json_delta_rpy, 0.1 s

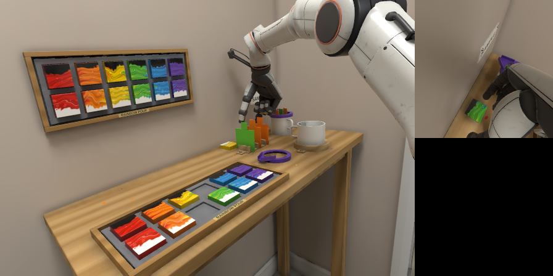R 817 -235 86, 20 33 -92, 32 -91 -26, 52, tips 21 16 176, 21 117 178, 9 61 105, -14 57 93, -31 56 85. Base. Camera 44 326 280, 87 -42 -26, -45 -89 -10

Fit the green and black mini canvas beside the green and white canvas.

{"arm": {"position": {"x": 1.4, "y": -1.3, "z": -4.9}}}
